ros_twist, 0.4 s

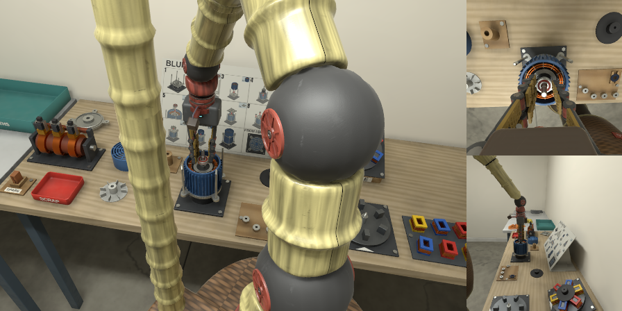R 366 402 969, 0 1 -100, 37 -93 0, 30. Base. Camera -227 -27 1614, 65 37 -66, 52 -85 4

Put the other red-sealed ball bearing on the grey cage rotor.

twist: {linear: {x: 0.006, y: 0.008, z: 0.027}, angular: {x: 0.00, y: 0.00, z: 0.00}}
gripper: {position: 0.019}
cmd_vel: {linear: {x: 0.000, y: 0.000}, angular: {z: 0.000}}
